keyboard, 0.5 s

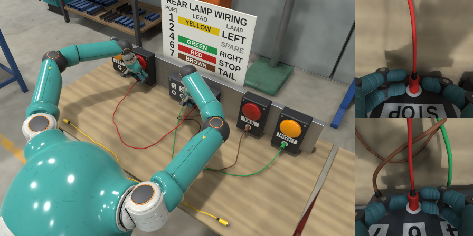R 84 883 990, 18 95 25, -80 0 59, 17, tips 0 -18 129, 12 17 131, -12 17 130. L -196 884 1194, 18 95 24, -79 0 62, 21, tips 0 20 129, 12 -18 131, -12 -18 130. Base. Camera 930, 0 69 72, 100 0 0

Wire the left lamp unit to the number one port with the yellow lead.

R> a26 r38 s47 e1 z5 thumb 0 -5 0 index 0 4 0 middle 0 5 0 L> a28 r30 s36 q1 z3 thumb 0 3 1 index 0 -3 0 middle 0 -3 0
